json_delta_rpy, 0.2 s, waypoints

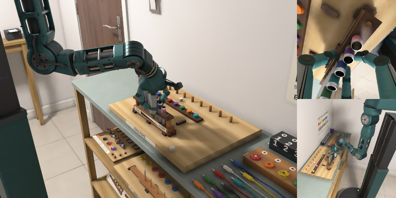R 332 -203 94, 12 15 -98, -95 30 -7, 33, tips 0 -30 153, 19 11 151, -19 11 151. Base. Camera -360 -800 573, 67 60 -44, 65 -76 -5

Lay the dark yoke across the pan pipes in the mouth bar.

{"arm": {"position": {"x": -0.2, "y": 0.2, "z": 0.0}, "grip": 0.12, "thumb": {"thumb_x": 0.0, "thumb_y": 3.0, "thumb_z": -0.5}, "index": {"index_x": -1.4, "index_y": -0.4, "index_z": 0.1}, "middle": {"middle_x": 2.0, "middle_y": -0.5, "middle_z": -0.5}}}
